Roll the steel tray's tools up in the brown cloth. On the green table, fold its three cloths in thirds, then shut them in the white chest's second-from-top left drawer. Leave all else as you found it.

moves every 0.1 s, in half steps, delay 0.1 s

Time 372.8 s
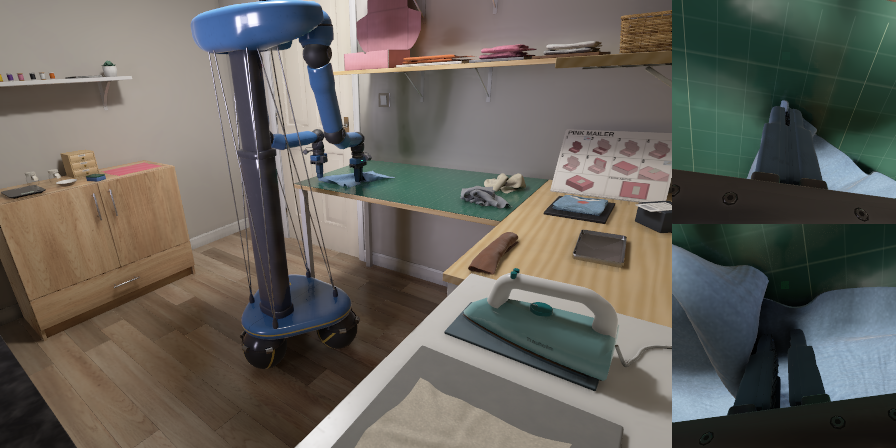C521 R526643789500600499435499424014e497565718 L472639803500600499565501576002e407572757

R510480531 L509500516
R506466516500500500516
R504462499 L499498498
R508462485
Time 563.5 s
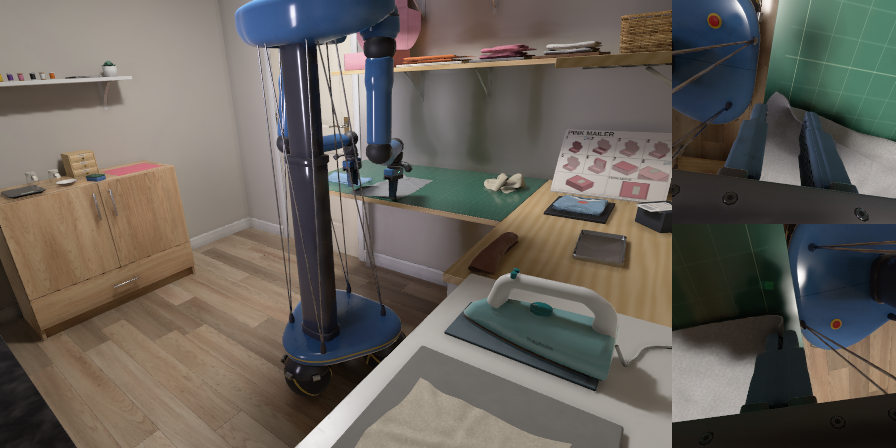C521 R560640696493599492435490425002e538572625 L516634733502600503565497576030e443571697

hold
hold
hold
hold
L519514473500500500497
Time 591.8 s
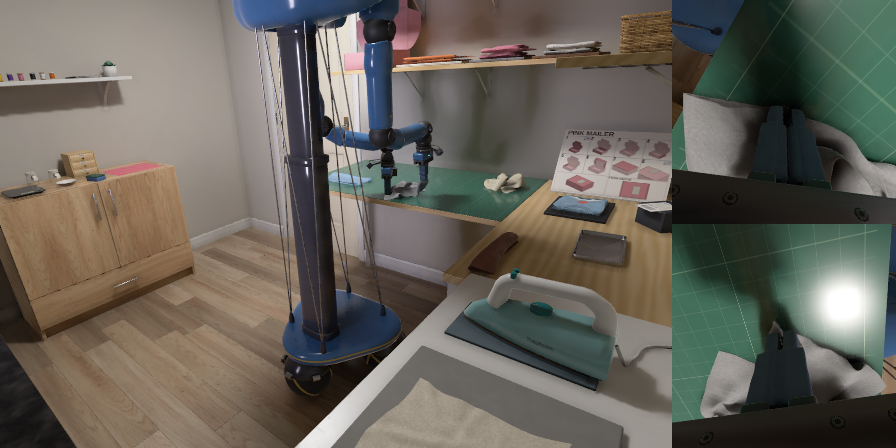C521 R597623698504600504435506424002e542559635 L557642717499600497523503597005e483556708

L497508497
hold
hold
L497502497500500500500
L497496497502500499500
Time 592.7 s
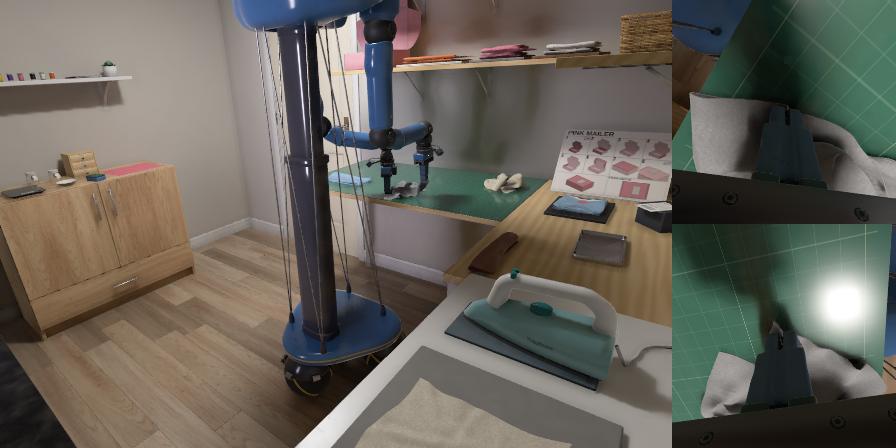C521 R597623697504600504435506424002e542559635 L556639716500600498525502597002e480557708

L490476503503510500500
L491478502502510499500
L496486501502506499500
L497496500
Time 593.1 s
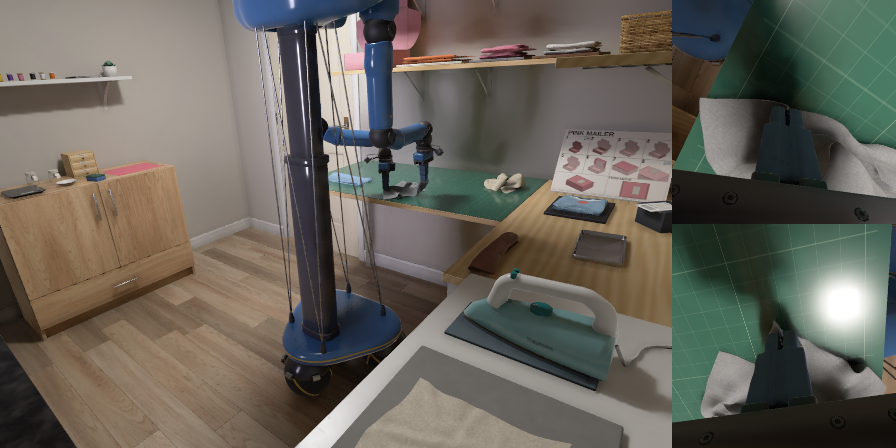C521 R597623698504600504435506424002e542559635 L554635717500600500531500595002e477557707

hold
hold
hold
R494504505 L492502509500506500500
R487508509 L482504518500510500500
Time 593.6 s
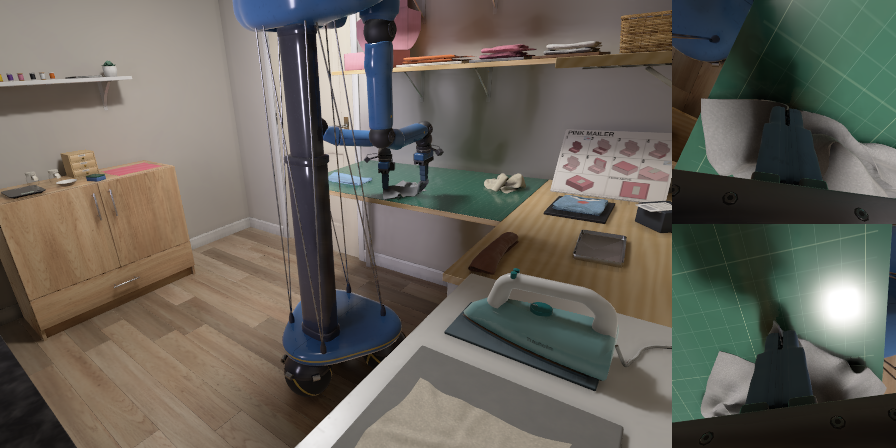C521 R597623698504600504435506424002e542559635 L554635717500600500532500595002e477557707

R483510511 L477504522500510500500
R483512511 L478502521500510500500
R483510511 L478504521500512500500
R485510510 L483508523500510500500
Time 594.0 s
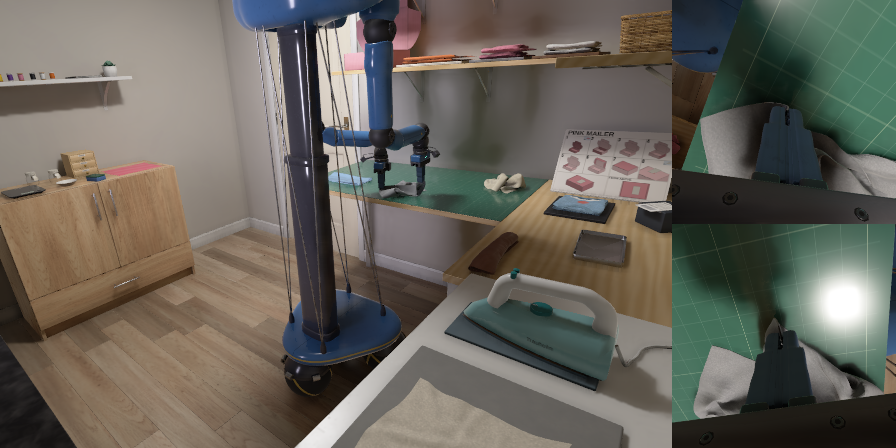C521 R593625701504600504435506424002e542559635 L549636722500600500541500591002e472558707

R488512508 L488512523501508502500
R491512508 L494516524501508502500
R492510509 L498518525500508500500
R492510506 L501518526500506500500
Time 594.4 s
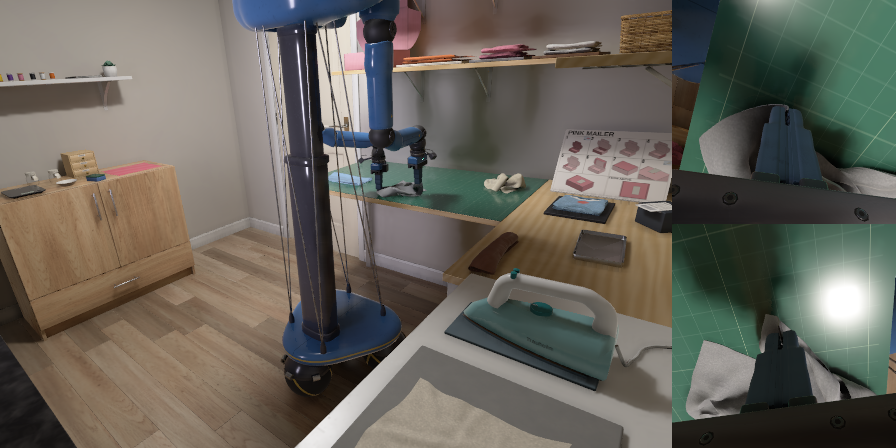C521 R591628702504600504435506424002e542559636 L547639727500600500546500589002e473558708

R494506502 L503514521498504501500
L504512517497502500518
L505506509
L503502503
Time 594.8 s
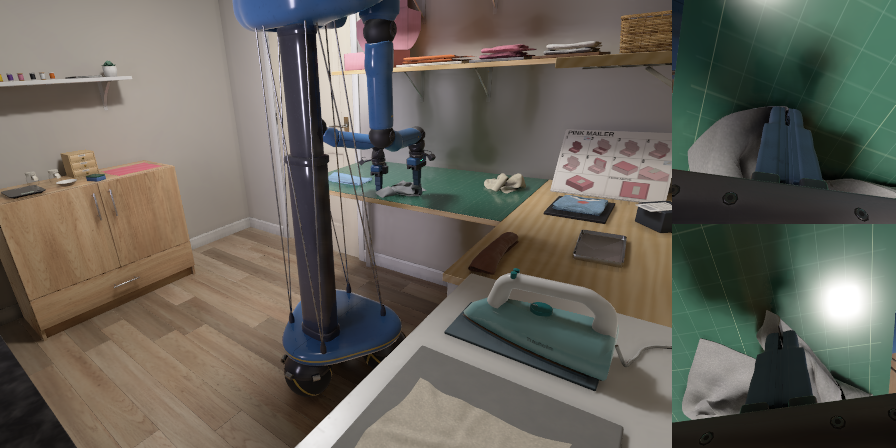C521 R590629703504600504435506424002e542559636 L548642731500600498548502588002e476557710

hold
hold
hold
L499498498500500500507
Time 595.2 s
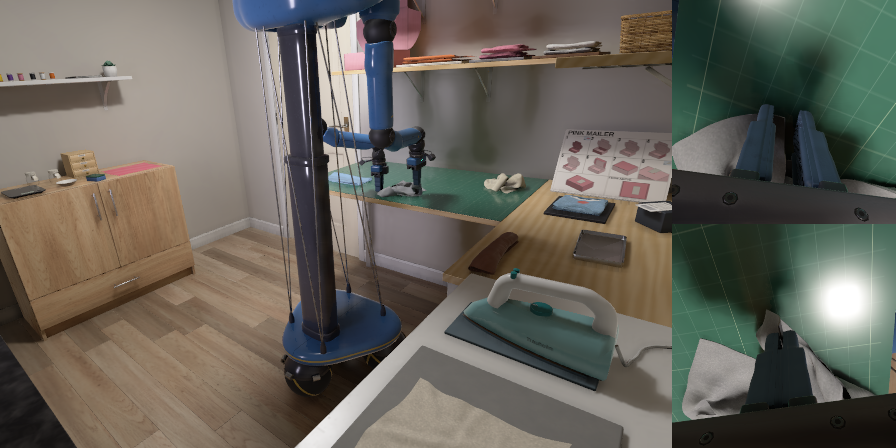C521 R590629703504600504435506424002e542559636 L548642731500600499548501588020e476557710

L497498497498500501500
L497500497498500501506
L499500496498500501500
L498500494
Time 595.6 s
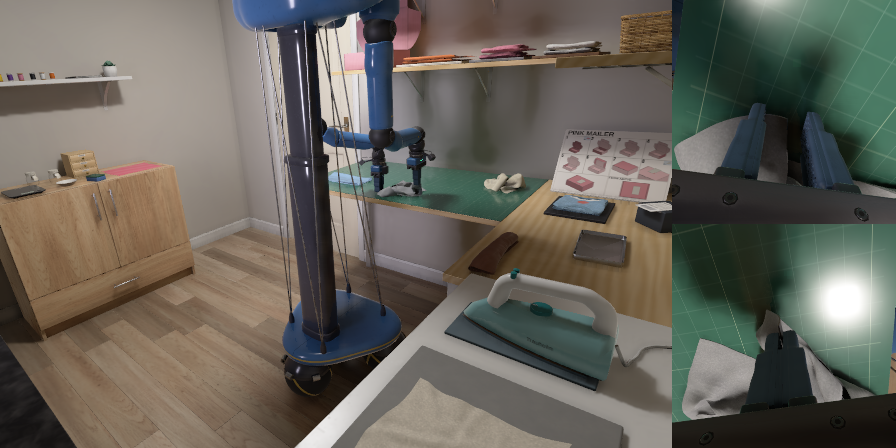C521 R590629703504600504435506424002e542559636 L548642731499600498548502588033e476557710

L497500497498500501500
hold
hold
hold
L508494494500484500500
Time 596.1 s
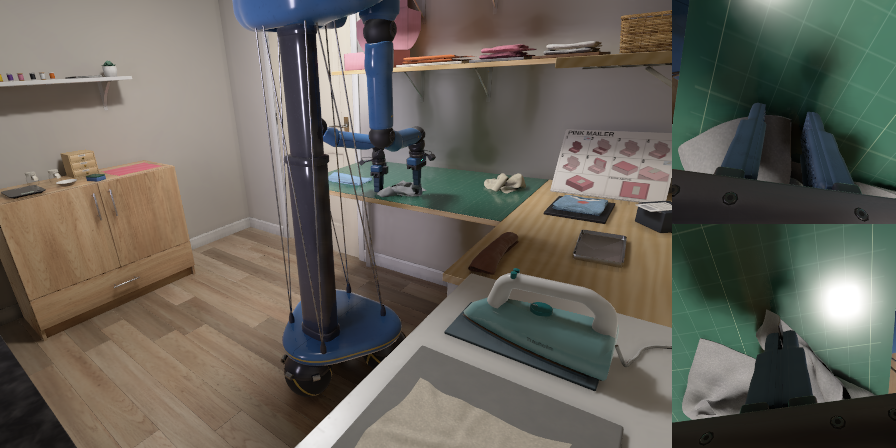C521 R590629703504600504435506424002e542559636 L547642730498600497548504588033e476557710

L514492488500470500500
L512498490500476500500
L508506494500486500500
L505510496
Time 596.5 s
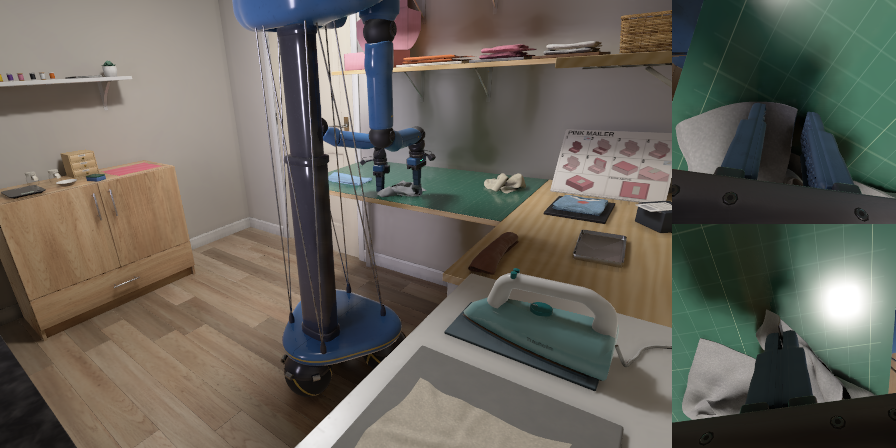C521 R590629703504600504435506424002e542559636 L549641729499600497534503594033e477557710

L502508499
L500506500
L500506500
hold
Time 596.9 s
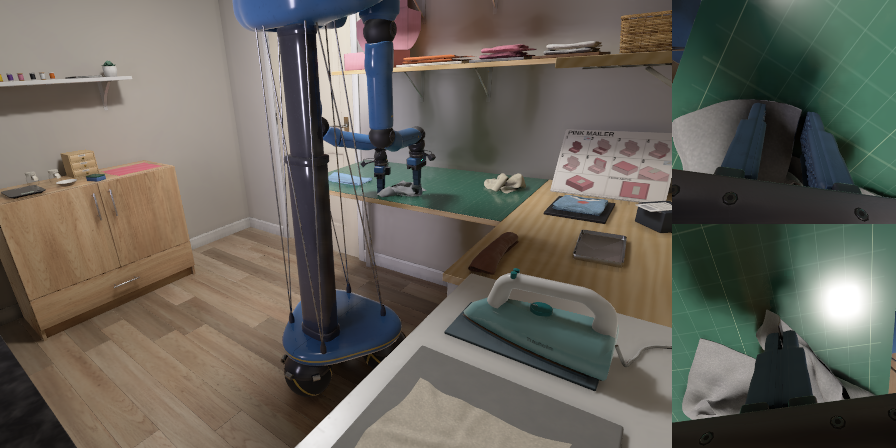C521 R590629703504600504435506424002e542559636 L550643728499600497532503595033e478557710

hold
hold
L500502500500500500494
hold
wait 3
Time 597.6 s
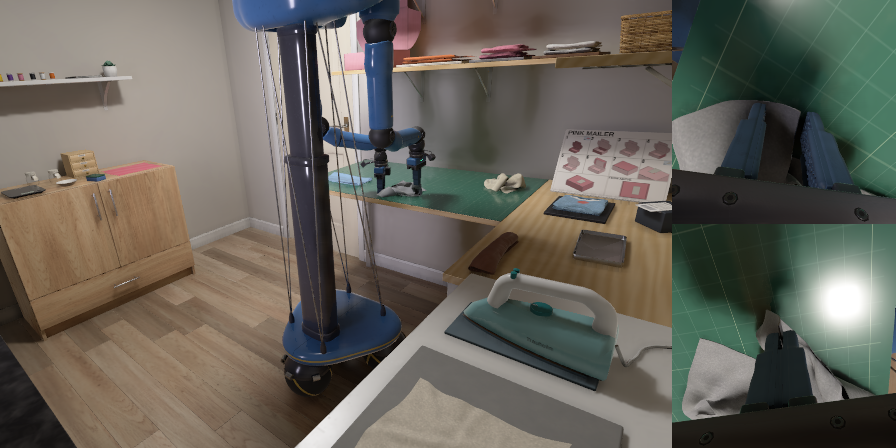C521 R590629703504600504435506424002e542559636 L550644728499600496532504595027e479557710

hold
L500502500500500500495
hold
L501502502502500499497
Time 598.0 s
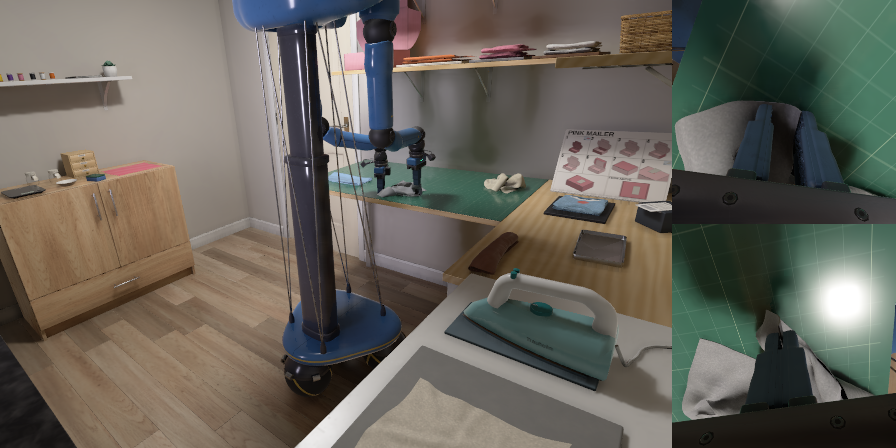C521 R590629703504600504435506424002e542559636 L550644728499600496532504595022e479557710

hold
hold
L500502503500500500496
hold
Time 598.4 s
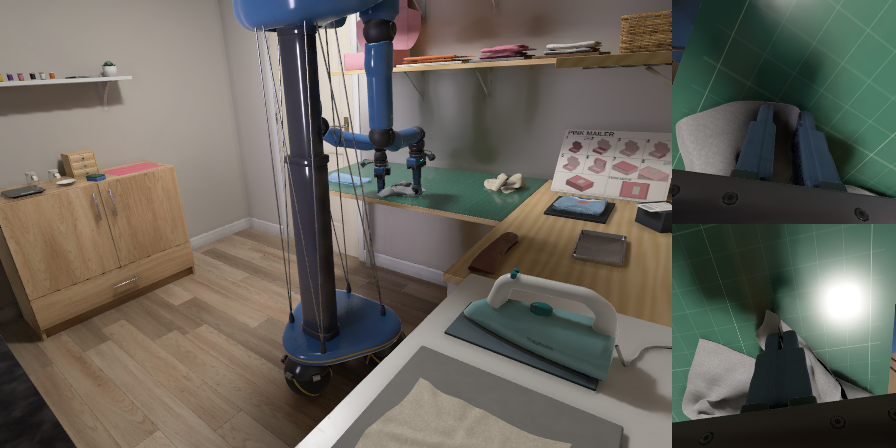C521 R590629703504600504435506424002e542559636 L550644728499600497532504595016e479557710

hold
L500502500500500500492
L500504500502500499492
L497504500500500500495
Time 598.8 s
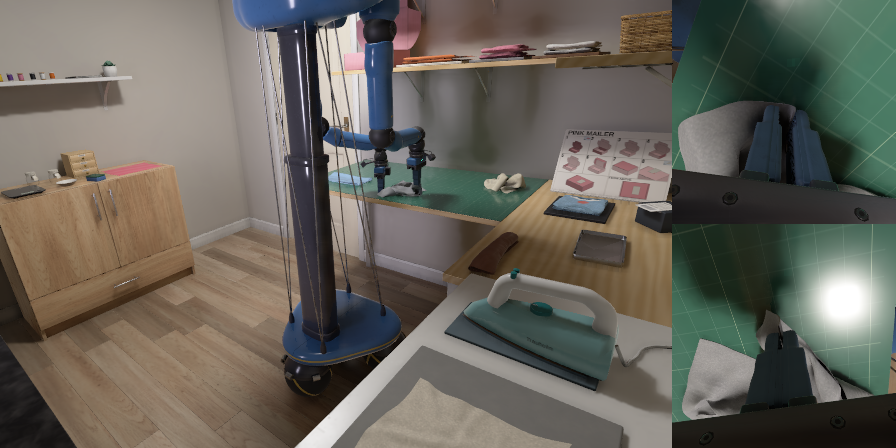C521 R590629703504600504435506424002e542559636 L550643728499600496532504595010e479557710

L497504500500500500495
hold
hold
hold
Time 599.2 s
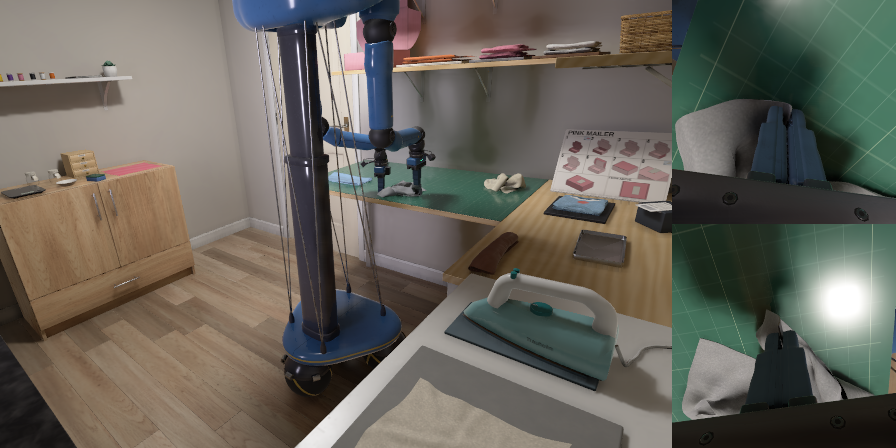C521 R590629703504600504435506424002e542559636 L550643728500600497532503595006e478557710

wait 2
R501498502 L496500498501502502500
R501494502 L497492500501504502500
R500492500 L497486500503504500500
R499492498 L497482503502506499500
R497488500 L498470510502512499500
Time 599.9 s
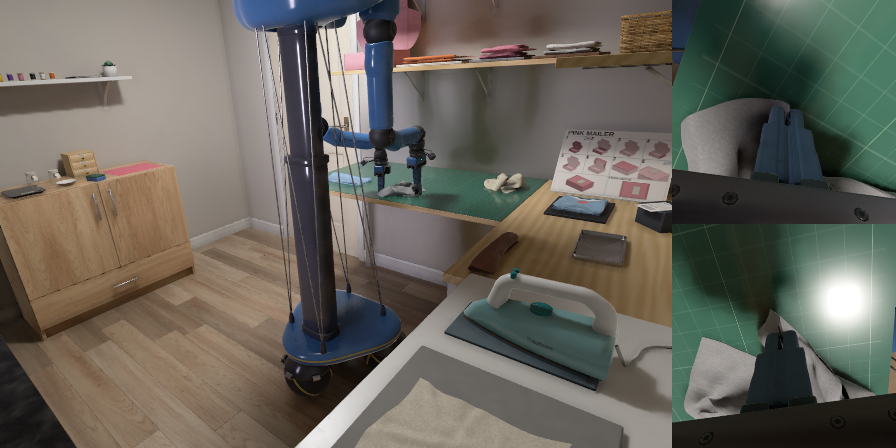C521 R590628703504600504435506424002e542559636 L550641728499600498534502594002e477557710

R497484500 L496458517504520499500
R497482500 L496452520506522498500
R497480500 L496452520503522497500
R497480500 L494452521504524499500
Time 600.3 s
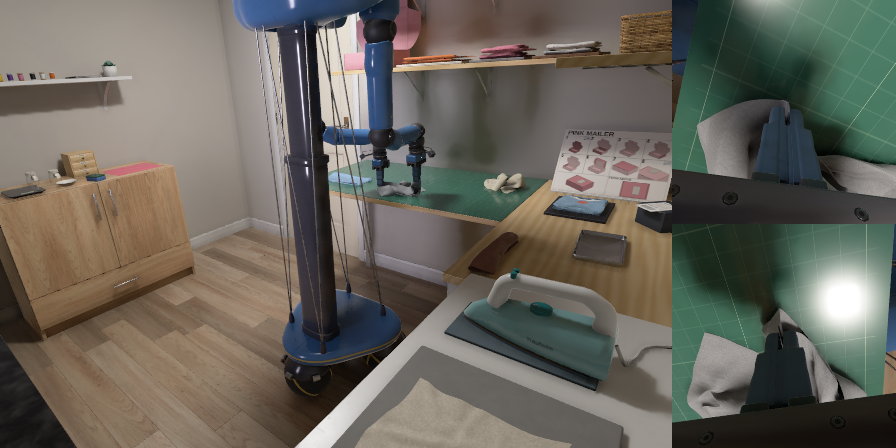C521 R590624703504600504435506424002e542559635 L549631732501600501547499588002e473558709

R499480498 L497452521504524499500
R499480498 L497452521504522499500
R499482498 L497456518503520497500
R498488501 L496474511502512499500
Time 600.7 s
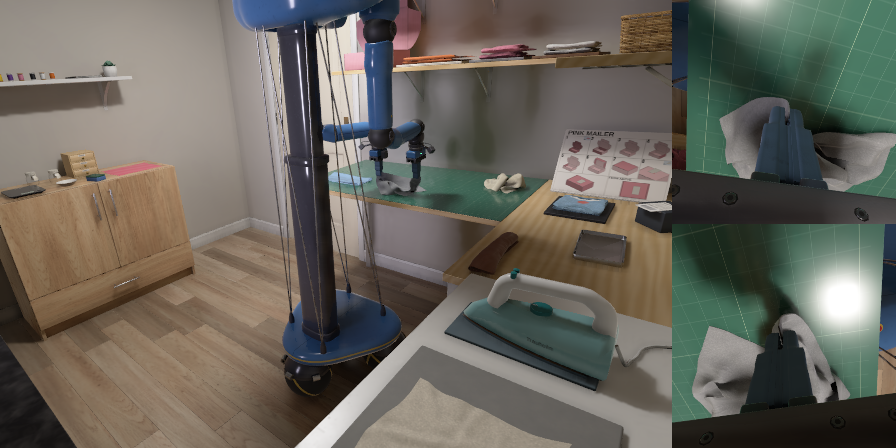C521 R589620703504600504435506424002e541559634 L549621737503600504562495578002e471558709

hold
L500500500
hold
hold
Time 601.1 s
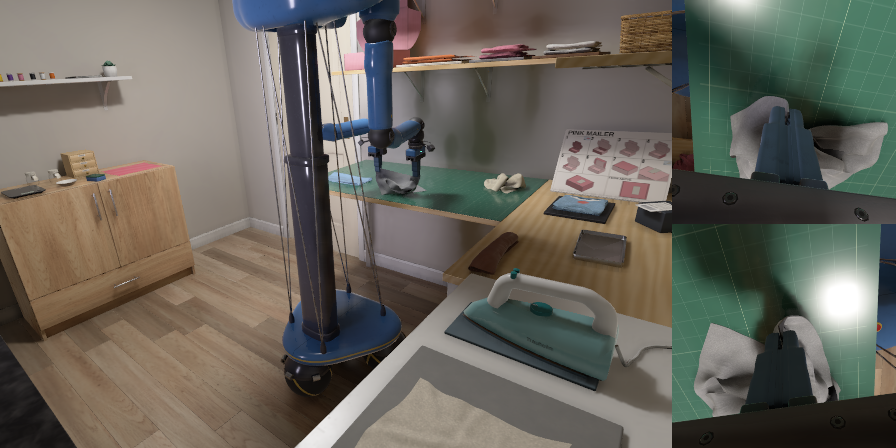C521 R589619703504600504435506424002e541559635 L548619738503600504565495576002e471558709

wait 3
L500500497
hold
L500500500
hold
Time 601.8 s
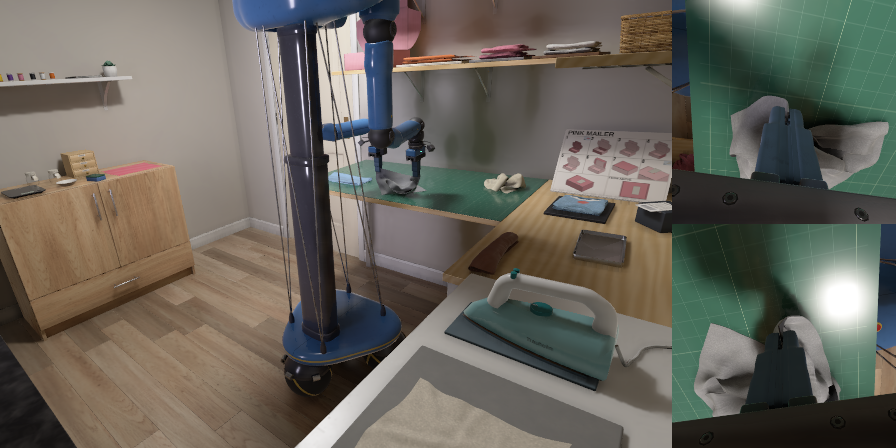C521 R589619703504600504435506424002e541559635 L548619737503600504564495576002e471558709

R503484503503500497500 L500484506503502497500
R505456512508500494500 L502456514509502492500
R504438517511500491500 L503436519512500490500
R506432519512500490500 L503432521512500490500
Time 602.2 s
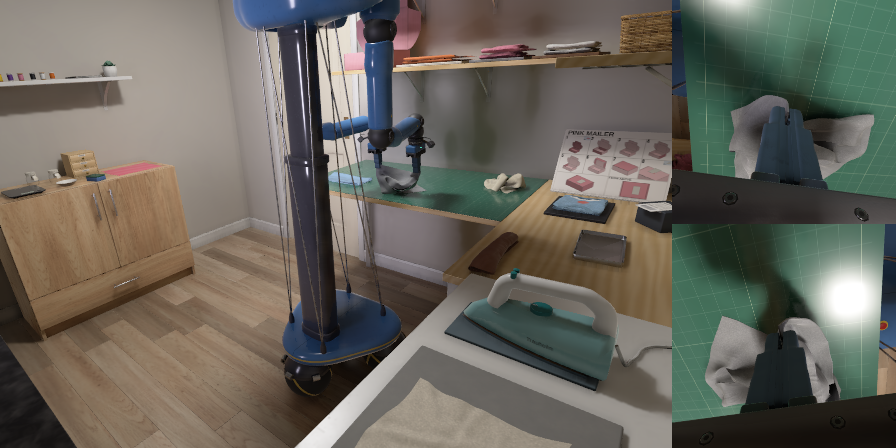C521 R590613705507599508435511424002e541559634 L549613739507599508565489575002e469558708

R507432518514500488500 L503432521512500490500
R507434518512500490500 L504434523512500490500
R506434519512500490500 L504434523512500490500
R507432520512500490500 L504432523515500490500
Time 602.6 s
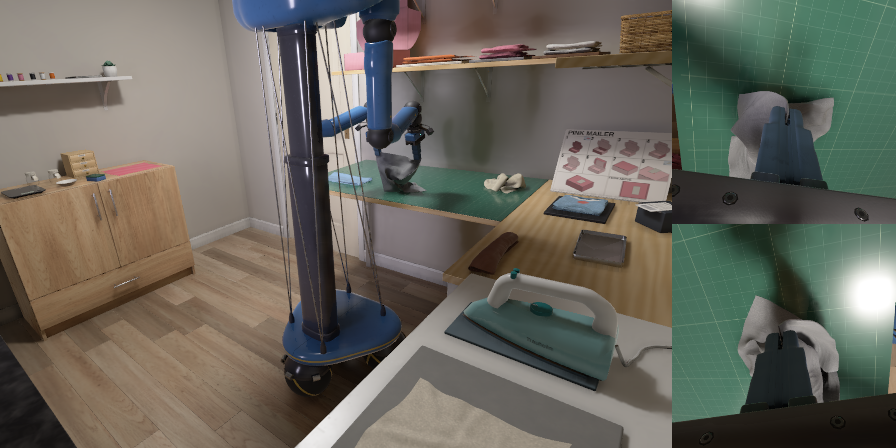C521 R592596709516597519437525426002e540559633 L549596745516597518563475574002e467559708

R507434518512500490500 L503432521515500490500
R507432518514500488500 L503432521512500490500
R507432520514500488500 L504432523512500490500
R507432523512500490500 L505432525512500490500
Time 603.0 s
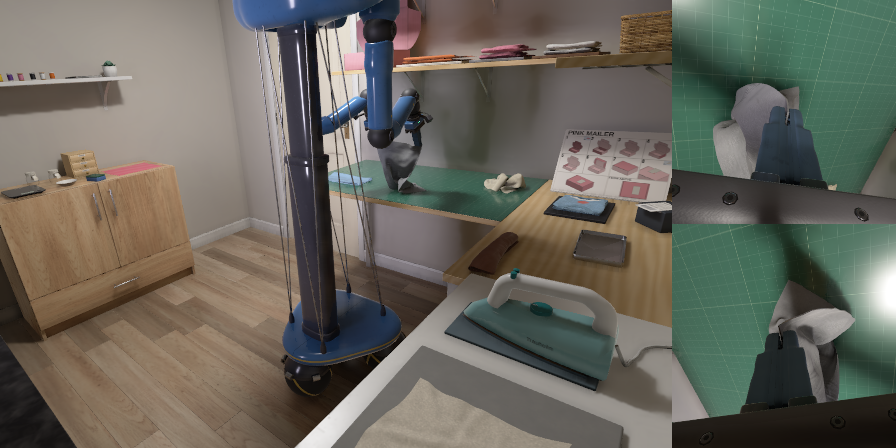C521 R593581713524593528440537429002e541559634 L550580750524593528561463570002e468559708

R511432528514500488500 L508434530515498487500
R513434536518500484500 L511434538518500484500
R514434544521500482500 L512434542520500483500
R515432545521500482500 L515432545521500482500
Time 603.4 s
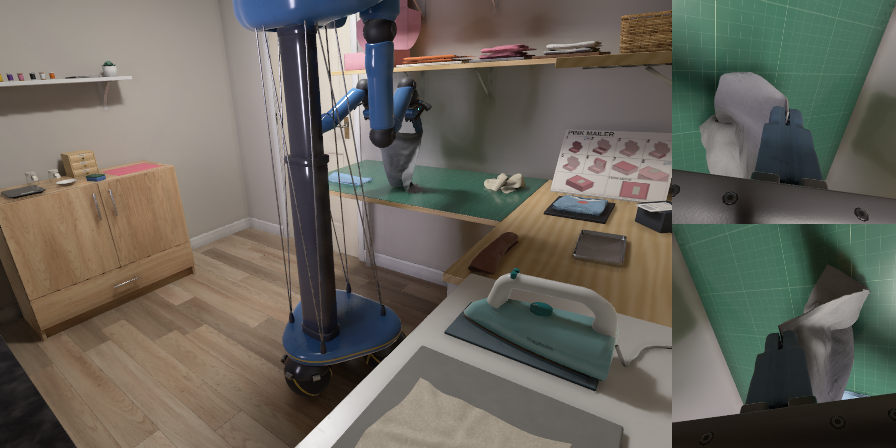C521 R595568720533586538444550434002e543559637 L552568756533587538556450566002e469558709

R515434545521500482500 L516432547523500481500
R515432548521500482500 L515434548523500481500
R516432547521500482500 L513434546521500482500
R516432547521500482500 L515432545521500482500
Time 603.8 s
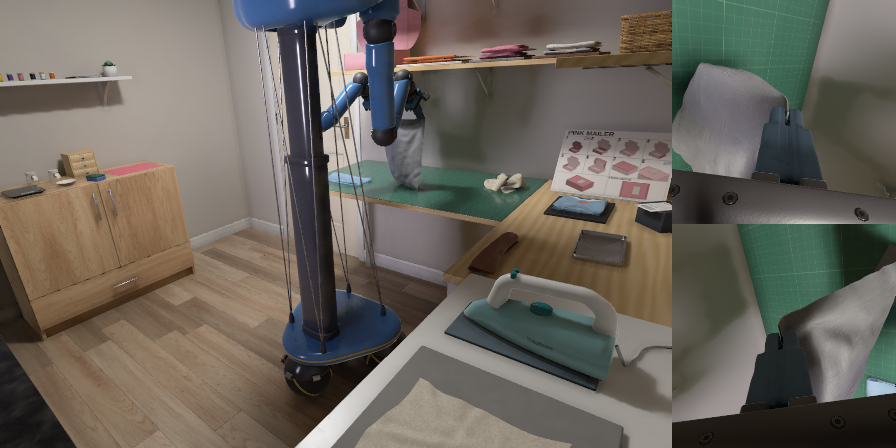C521 R599553730544574551452567444002e545559643 L555553767544574551548432556002e471558710

R513432546521500482500 L516430547521500482500
R513432546523498481500 L516430547521498482500
R515432545523498481500 L515432545523500481500
R514430544521500482500 L514430544523500481500
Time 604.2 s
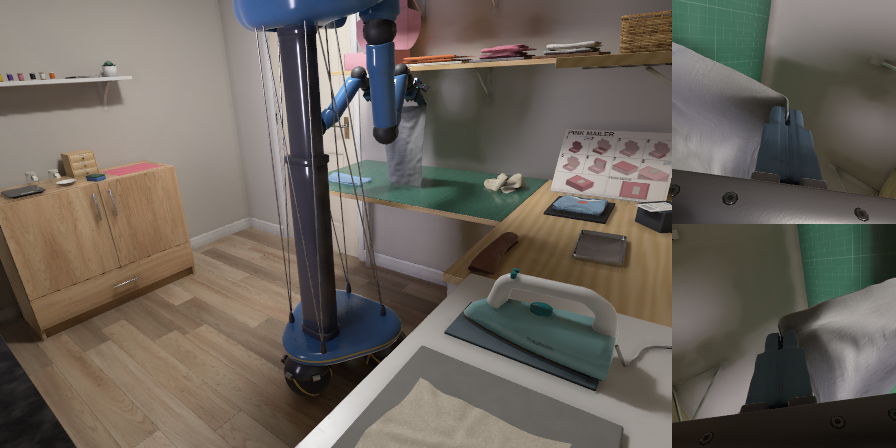C521 R602536742554555563464583458002e548557650 L559536778554556563536417542002e475557713

R510446533518500487500 L509446535517500486500
R505476515 L503474516
R500494503
L500500497502500499500
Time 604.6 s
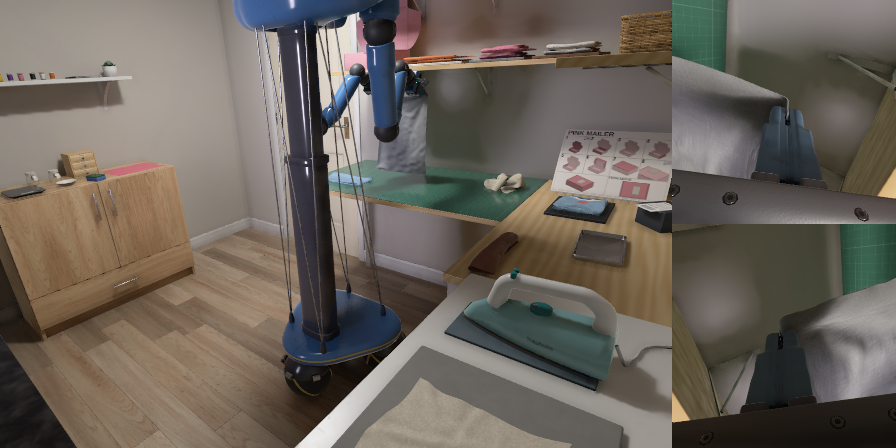C521 R604529746557547567469588464002e549557653 L560529783558547567531412536002e477557715

hold
hold
R500500500
hold
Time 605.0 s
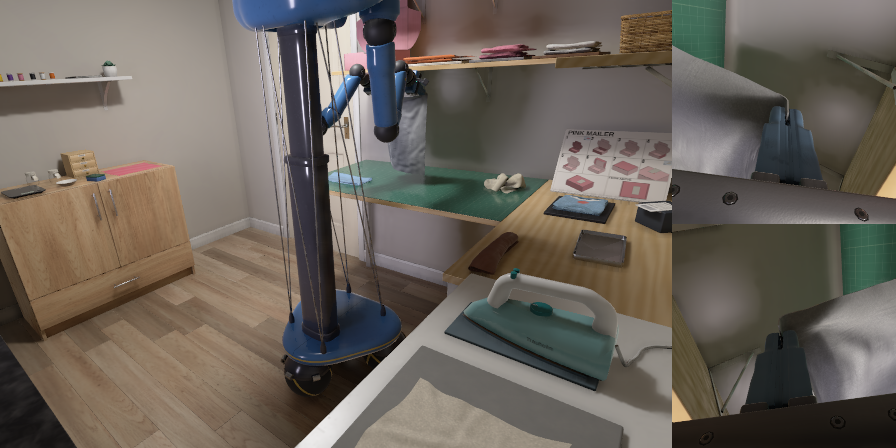C521 R604529746557547567469588464002e549557653 L560529783558547567530412535002e477557715

hold
hold
hold
hold
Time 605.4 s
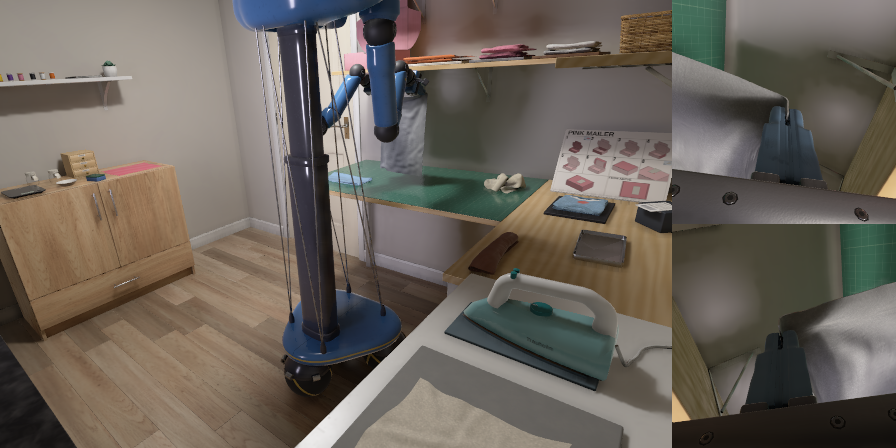C521 R604529746557547567469588464002e549557653 L560529783558547567530412536002e477557715

hold
hold
hold
hold
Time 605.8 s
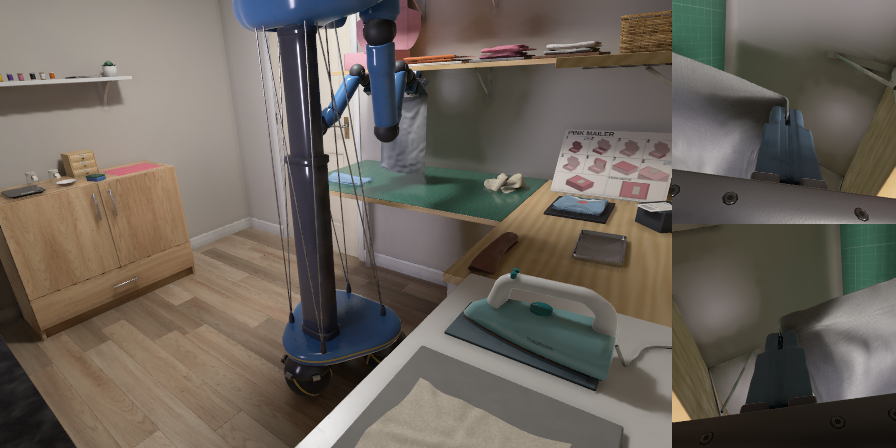C521 R604529746557547567469588464002e549557653 L560529783558547567530412536002e477557715

hold
hold
hold
hold
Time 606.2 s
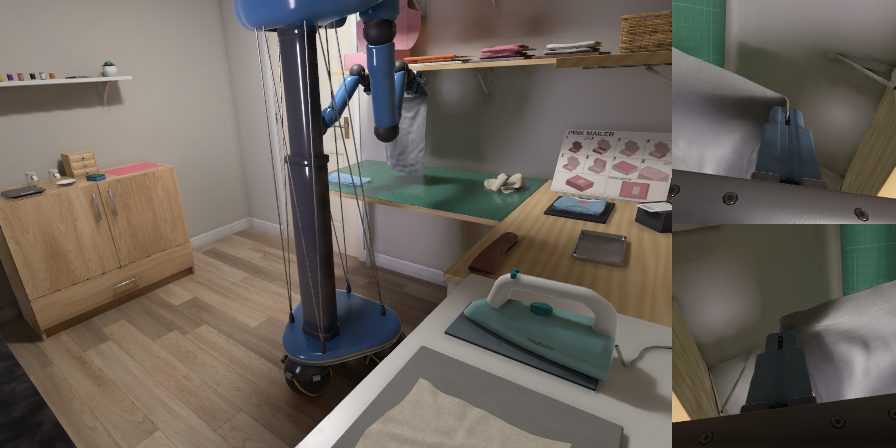C521 R604529746557547567469588464002e549557653 L560529783558547567530412536002e477557715

hold
hold
hold
hold
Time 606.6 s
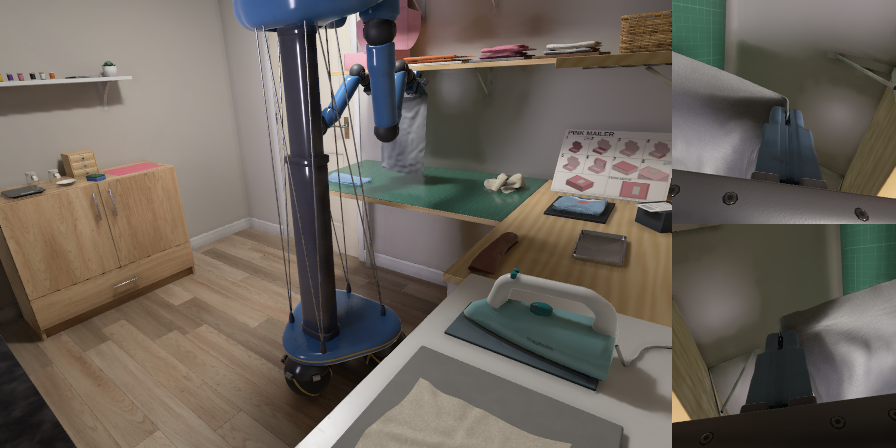C521 R604529746557547567469588464002e549557653 L560529783558547567530412536002e477557715

R508510528508500494500 L506508529506500495500
R516518555515500487500 L514518556514500488500
R516522565515500484500 L514524569517500486500
R516522568517500486500 L514524569517500486500
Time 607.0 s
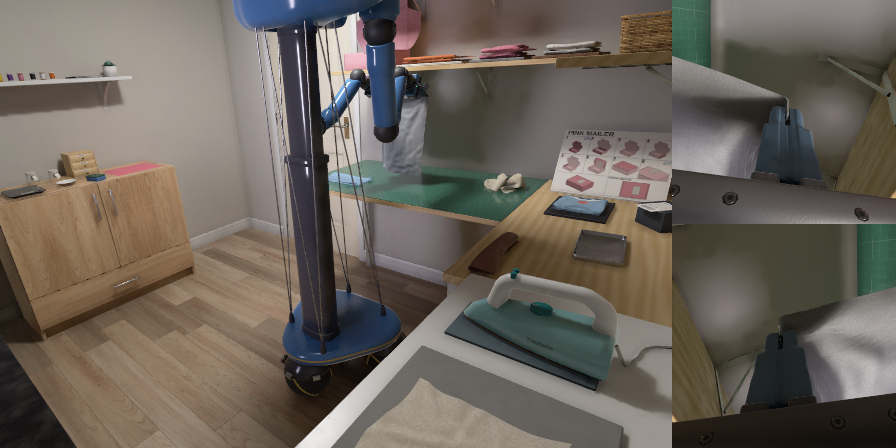C521 R606531754560539570475592471002e549557653 L562531791560539570525408530002e475557715

R516520568517500486500 L513522568517500486500
R516518565515500487500 L513518565517500486500
R515514564512500490500 L515514566512500490500
R515510566508500494500 L515510566506500495500
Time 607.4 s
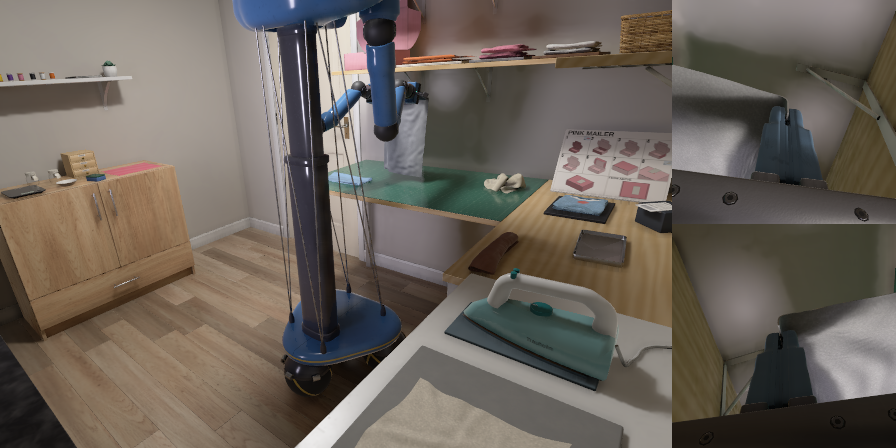C521 R610536768563525573484597481002e549556656 L566536806563525573516403519002e473557716

R514508569505500496500 L514508569505498496500
R514508569503500497500 L513508571
R514508569503500497500 L513508571503500497500
R512506569503498497500 L513506568505500496500
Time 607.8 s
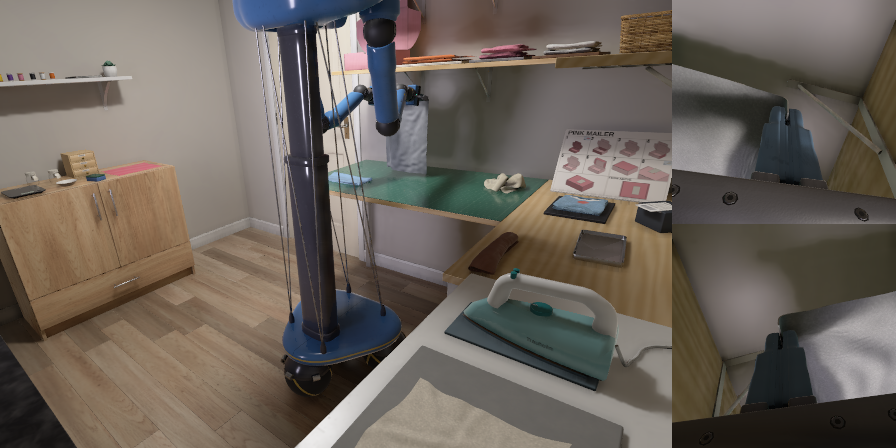C521 R614538786564520574487598485002e553551670 L569538823564520574513402516002e480554726

R512504569503498497500 L513504568505500496500
R511504562503500497500 L512504561
R507502536 L506502537502500499500
R502500512 L502500512
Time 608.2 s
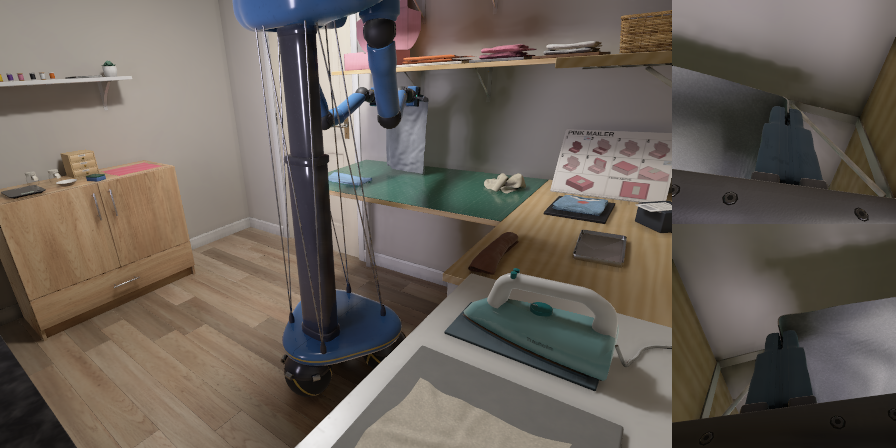C521 R616539798564518575489598487002e555547678 L572539835564518575511402514002e484551732

hold
R499500493 L501498492
R505512475497500503500 L503510476498500504500
R512526461492500506500 L512526461492500506500
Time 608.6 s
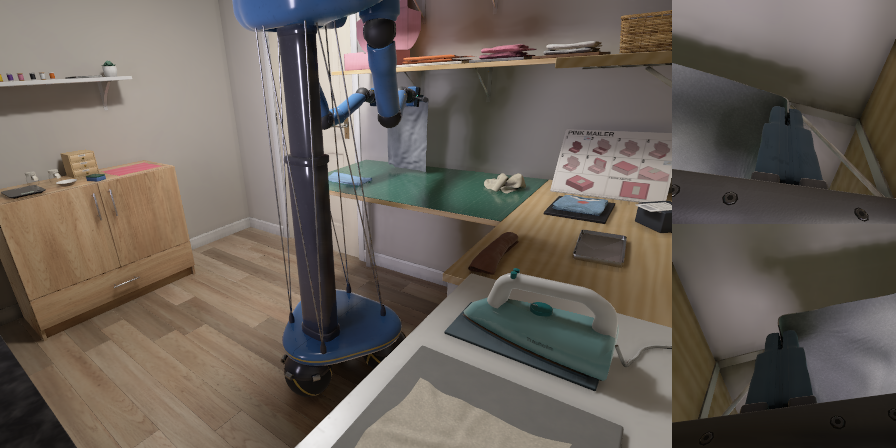C521 R616541796564519575488598486002e555547678 L572540834564519575512402514002e484551732

R516530454491500508500 L515532453491500508500
R517532452491500508500 L517530452491500508500
R514532451491500508500 L514530451491500508500
R509532453491500508500 L509532453491500508500
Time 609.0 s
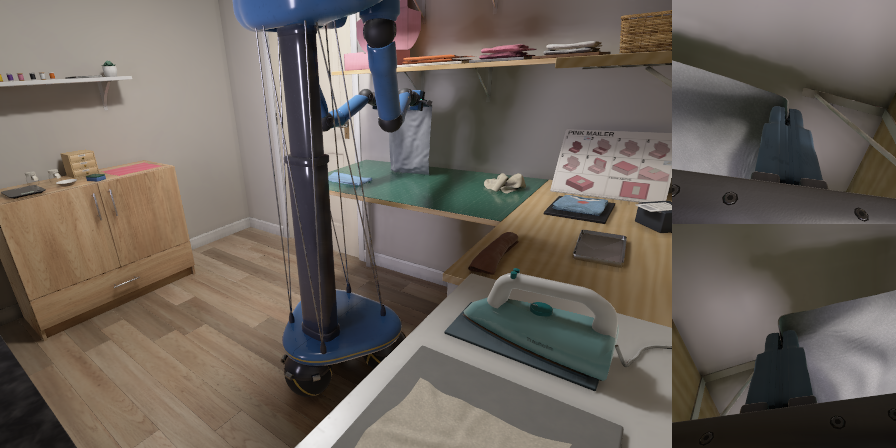C521 R619547787562527573483596480002e555550672 L575547825563527573517404520002e483553729

R505534456489500509500 L505534456489500509500
R502536456489500509500 L502538456488500510500
R501536457489500509500 L499538459488500510500
R498540457488500510500 L498538457488500510500
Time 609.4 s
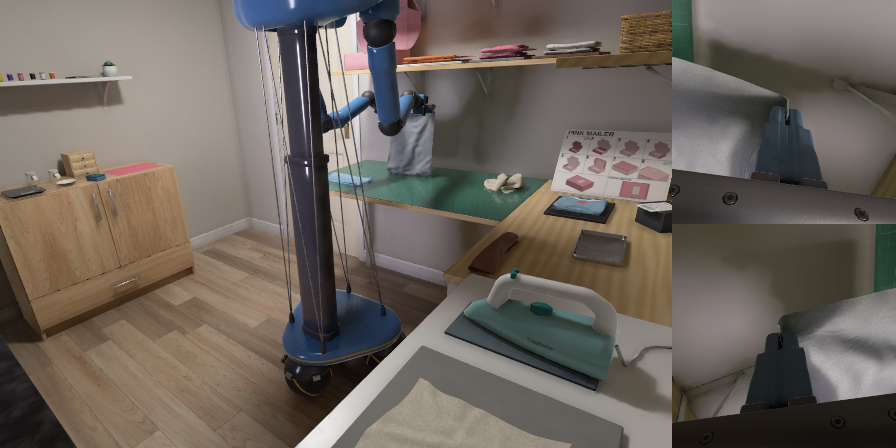C521 R620556776560538571475593471002e554553664 L576556814560538570525408529002e482554723

R498540457488500510500 L498538457488500510500
R496538459488500510500 L498538457488500510500
R496540459488500510500 L496540459488500510500
R495540460488502510500 L493542458488500510500
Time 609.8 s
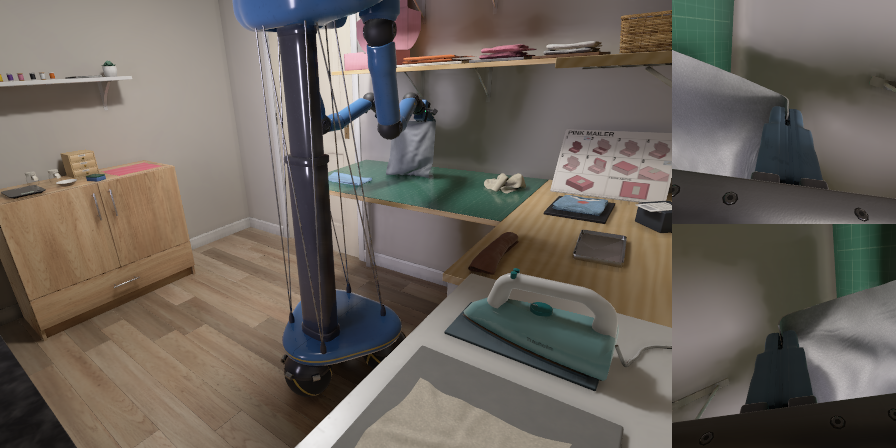C521 R620565767556549567468587463002e553555658 L576565804556549566532413537002e480555720

R489546459486502512500 L489546459488500510500
R487544464488500510500 L487546464488502510500
R491528477492500506500 L490528479492500506500
R496508493 L496508493497500503500
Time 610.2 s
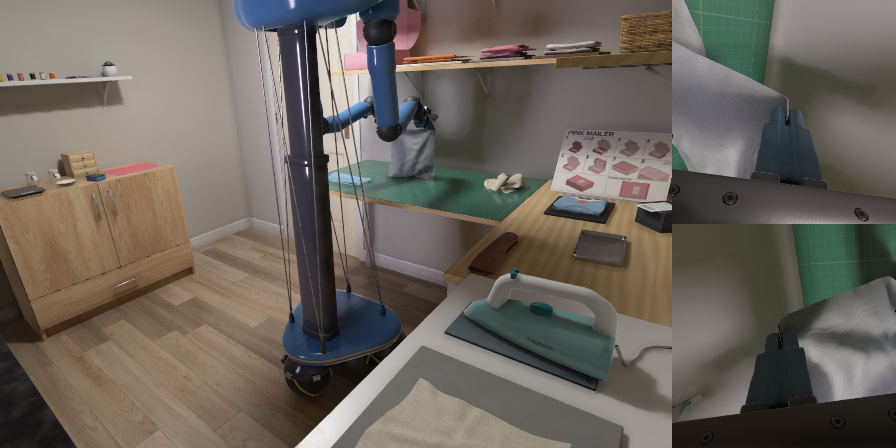C521 R618573760553558562462582456002e551556654 L573573797553558562538418544002e478556717

hold
hold
hold
hold
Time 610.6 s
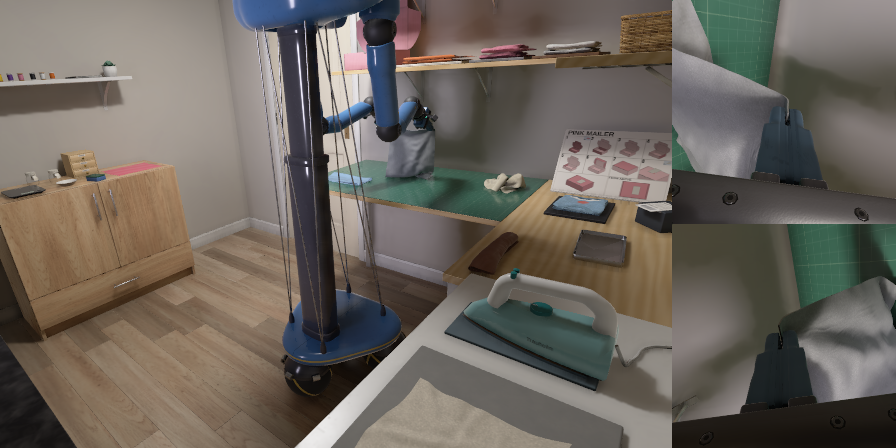C521 R617573760553558562462581456002e551557654 L573574797553558562538419544002e478556717

R490522482494500505500 L491522484494500505500
R483546465489500509500 L484544466489500509500
R481554459488500510500 L481552459488500510500
R480552462488500510500 L479554460486500512500
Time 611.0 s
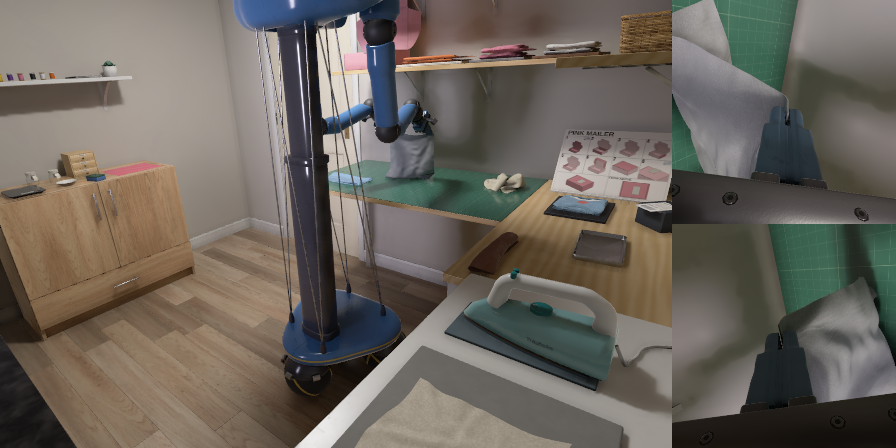C521 R615581754549565558457576451002e549557650 L570581791549565558543424549002e475557715

R479552460486500512500 L478552461486500512500
R479552463486500512500 L478552461486500512500
R477550464486500512500 L477550464488500510500
R474548464488500510500 L474550464488500510500
